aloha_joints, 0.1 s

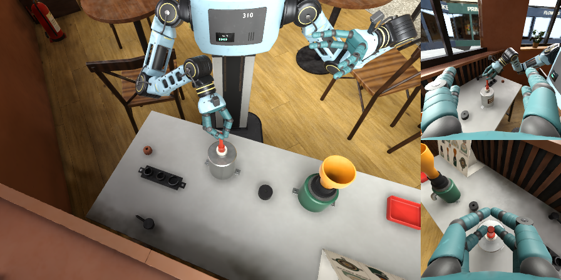R joints 35 26 -38 131 26 -92 122, 490 -53 273, 67 32 -67, 42 -91 -1, 0, tips 19 -7 130, 19 6 130, -19 12 132, -19 -13 131. L joints 7 38 41 128 -55 86 -119, 353 242 467, 32 -94 -7, -95 -32 -1, 112, tips 19 66 131, 19 -66 131, -19 -66 131, -19 66 131. Torso joints 719. Base. Camera 921 -40 960, -51 -6 -86, -3 100 -5
[0.124, 0.664, 0.713, 2.237, -0.958, 1.496, -2.074, 1.00, 0.019, 0.066, 0.131, 0.019, -0.066, 0.131, -0.019, -0.066, 0.131, -0.019, 0.066, 0.131, 0.613, 0.447, -0.665, 2.285, 0.459, -1.613, 2.131, 0.00, 0.019, -0.007, 0.130, 0.019, 0.006, 0.130, -0.019, 0.012, 0.132, -0.019, -0.013, 0.131, 0.719, 0.000, 0.000, 0.000]

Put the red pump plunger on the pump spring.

[0.124, 0.664, 0.713, 2.237, -0.958, 1.496, -2.074, 1.00, 0.019, 0.066, 0.131, 0.019, -0.066, 0.131, -0.019, -0.066, 0.131, -0.019, 0.066, 0.131, 0.560, 0.469, -0.683, 2.282, 0.421, -1.554, 2.129, 0.00, 0.019, -0.006, 0.130, 0.019, 0.004, 0.129, -0.019, 0.005, 0.129, -0.019, -0.006, 0.129, 0.719, 0.000, 0.000, 0.000]
